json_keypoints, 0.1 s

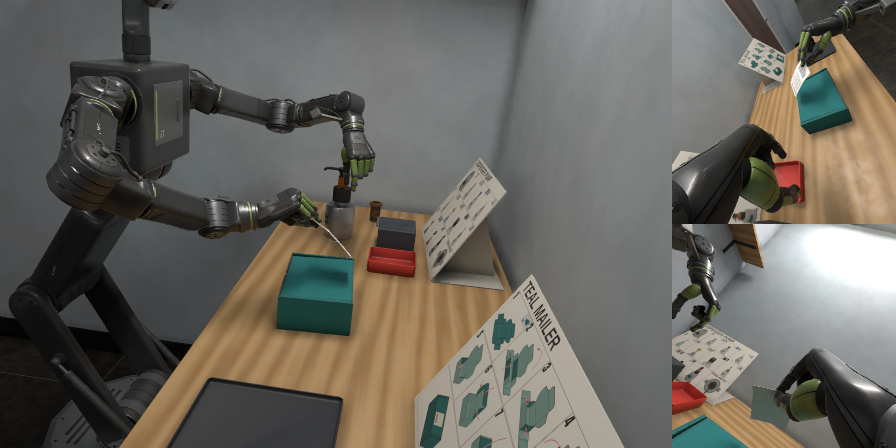R 506 -156 1006, 75 40 -53, 50 17 85, 0, tips 15 42 123, 17 52 125, 6 45 63, -11 43 56, -22 41 51. L 548 144 1022, 0 -1 -100, -42 91 0, 26, tips 15 -18 125, 15 -75 125, 7 -43 74, -10 -40 66, -21 -39 59. Base. Camera 674 -1279 1394, -10 94 -32, 99 14 8
{"right": {"points": [416.3, -204.5, 1069.6, 501.2, -158.0, 997.9, 511.3, -154.6, 1014.8], "thumb": [15.2, 42.2, 123.3], "index": [16.7, 52.1, 124.8], "middle": [6.1, 44.8, 62.7], "ring": [-10.5, 43.3, 55.7], "little": [-21.8, 41.5, 50.8]}, "left": {"points": [548.4, 144.4, 1141.7, 538.7, 164.6, 1021.6, 558.0, 123.0, 1021.8], "thumb": [15.0, -18.4, 124.8], "index": [14.9, -75.2, 125.4], "middle": [6.6, -43.3, 73.9], "ring": [-10.4, -39.8, 66.0], "little": [-21.4, -39.4, 59.5]}, "base": [0.0, 0.0, 0.000]}

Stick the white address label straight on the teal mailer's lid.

{"right": {"points": [413.3, -208.2, 1069.7, 498.3, -161.6, 998.3, 508.3, -158.2, 1015.2], "thumb": [16.2, 55.3, 117.7], "index": [19.2, 36.9, 118.0], "middle": [6.1, 44.2, 62.8], "ring": [-10.4, 42.8, 55.8], "little": [-21.3, 41.5, 50.8]}, "left": {"points": [545.5, 140.4, 1144.0, 536.0, 160.7, 1024.0, 555.2, 119.3, 1024.1], "thumb": [14.9, -18.5, 124.8], "index": [15.3, -75.4, 125.4], "middle": [6.5, -43.3, 74.0], "ring": [-10.5, -39.8, 66.1], "little": [-21.1, -39.4, 58.9]}}
